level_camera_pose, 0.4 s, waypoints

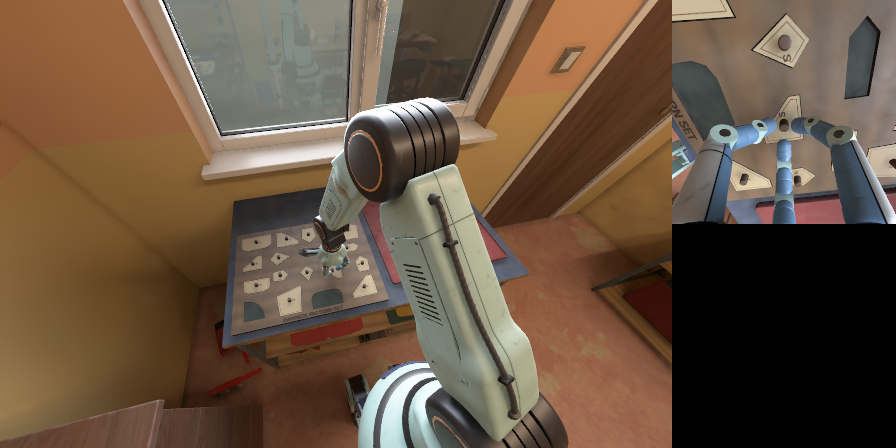R -13 715 371, 0 100 1, 44 -1 90, 21, tips 0 -19 146, 16 9 147, -17 10 146. Base. Head -13 52. Camera 754, 0 78 62, 100 0 0
R497679343500600501544499590021t500500500i500500500m500500500 B500500500 E500500

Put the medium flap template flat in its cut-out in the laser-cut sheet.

R533673350500600501544499590026t500497500i503502500m499501500 E500499
